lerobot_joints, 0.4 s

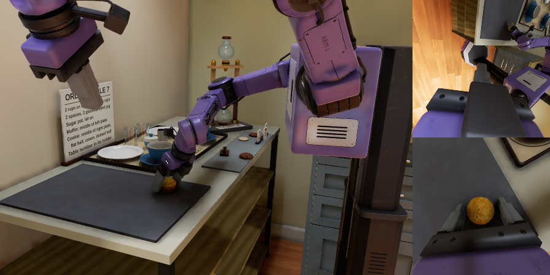R joints 72 15 81 99 -97 -117 -21, 477 -23 29, 42 -27 -87, -54 -84 0, 75. L joints 161 46 -4 66 31 -125 11, 458 481 368, -7 -53 -85, -22 -82 53, 0. Torso joints 737. Base. Camera 201 1000 464, 15 -95 -26, -99 -16 2
{"right_j1.pos": 71.7, "right_j2.pos": 15.1, "right_j3.pos": 81.5, "right_j4.pos": 98.7, "right_j5.pos": -96.9, "right_j6.pos": -116.8, "right_j7.pos": -20.6, "right_grip.pos": 80, "left_j1.pos": 160.7, "left_j2.pos": 46.4, "left_j3.pos": -4.4, "left_j4.pos": 65.9, "left_j5.pos": 31.2, "left_j6.pos": -124.5, "left_j7.pos": 10.8, "left_grip.pos": 0, "t1.pos": 737.1, "forward.pos": 0.0, "left.pos": 0.0, "turn_left.pos": 0.0}

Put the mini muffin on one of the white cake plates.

{"right_j1.pos": 71.7, "right_j2.pos": 14.9, "right_j3.pos": 81.3, "right_j4.pos": 98.8, "right_j5.pos": -96.7, "right_j6.pos": -117.0, "right_j7.pos": -20.2, "right_grip.pos": 74, "left_j1.pos": 160.7, "left_j2.pos": 46.4, "left_j3.pos": -4.4, "left_j4.pos": 65.9, "left_j5.pos": 31.2, "left_j6.pos": -124.5, "left_j7.pos": 10.8, "left_grip.pos": 0, "t1.pos": 737.1, "forward.pos": 0.0, "left.pos": 0.0, "turn_left.pos": 0.0}
